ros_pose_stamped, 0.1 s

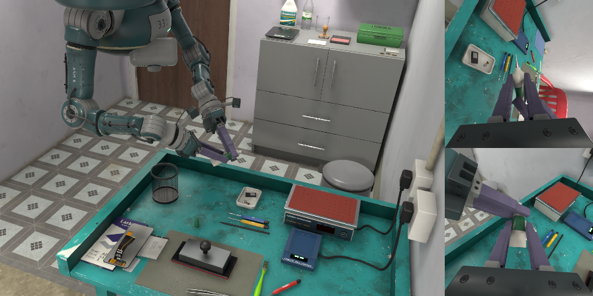R 387 -145 863, 62 56 -55, 67 -74 0, 28. L 415 -120 858, 65 -52 -55, 27 -52 81, 19. Camera 718 -1079 1497, -28 80 -52, 93 35 4
right_pose: {position: {x: 0.3870, y: -0.1446, z: 0.8628}, orientation: {x: -0.820, y: -0.315, z: -0.444, w: 0.173}}
right_gripper: {position: 0.0284}
left_pose: {position: {x: 0.4148, y: -0.1199, z: 0.8580}, orientation: {x: 0.833, y: 0.285, z: 0.254, w: 0.399}}
left_gripper: {position: 0.0191}

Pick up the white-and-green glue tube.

right_pose: {position: {x: 0.3871, y: -0.1446, z: 0.8629}, orientation: {x: -0.820, y: -0.315, z: -0.445, w: 0.173}}
right_gripper: {position: 0.0409}
left_pose: {position: {x: 0.4146, y: -0.1197, z: 0.8580}, orientation: {x: 0.834, y: 0.286, z: 0.254, w: 0.399}}
left_gripper: {position: 0.0125}
